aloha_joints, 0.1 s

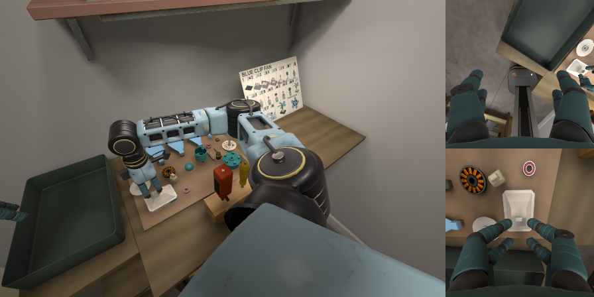R joints 63 57 -70 109 76 -92 -104, 448 -241 898, 0 0 -100, -89 45 0, 23, tips 18 -19 131, 19 20 131, -19 19 131, -19 -19 131. L joints 107 18 -92 76 -75 97 -31, 510 47 1080, 0 0 -100, 0 -100 0, 112, tips 19 66 131, 19 -66 131, -19 -66 131, -19 66 131. Torso joints 696. Base. Head -62 45. Camera 93 -72 1399, 33 -62 -71, -88 -47 0
[1.862, 0.308, -1.609, 1.333, -1.315, 1.685, -0.537, 1.00, 0.019, 0.066, 0.131, 0.019, -0.066, 0.131, -0.019, -0.066, 0.131, -0.019, 0.066, 0.131, 1.102, 1.000, -1.218, 1.910, 1.319, -1.610, -1.815, 0.20, 0.018, -0.019, 0.131, 0.019, 0.020, 0.131, -0.019, 0.019, 0.131, -0.019, -0.019, 0.131, 0.696, 0.000, 0.000, 0.000, -1.081, 0.784]

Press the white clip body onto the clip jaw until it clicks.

[1.863, 0.308, -1.608, 1.333, -1.314, 1.686, -0.536, 1.00, 0.019, 0.066, 0.131, 0.019, -0.066, 0.131, -0.019, -0.066, 0.131, -0.019, 0.066, 0.131, 1.101, 0.981, -1.226, 1.895, 1.309, -1.597, -1.822, 0.20, 0.018, -0.020, 0.131, 0.019, 0.019, 0.131, -0.019, 0.020, 0.131, -0.019, -0.020, 0.131, 0.696, 0.000, 0.000, 0.000, -1.081, 0.784]
